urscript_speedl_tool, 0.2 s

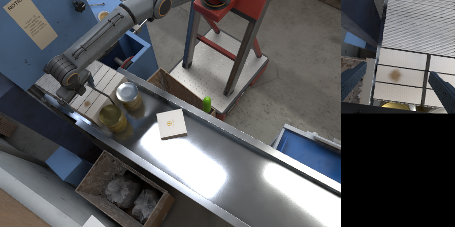R -482 976 499, -22 97 13, 54 1 84, 128. Camera 1969, -10 92 38, 99 11 0

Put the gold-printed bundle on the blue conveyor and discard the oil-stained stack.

speedl(in_tool([-0.057, -0.021, 0.090, 0.00, 0.00, 0.00]), a=5)
rq_move(0)
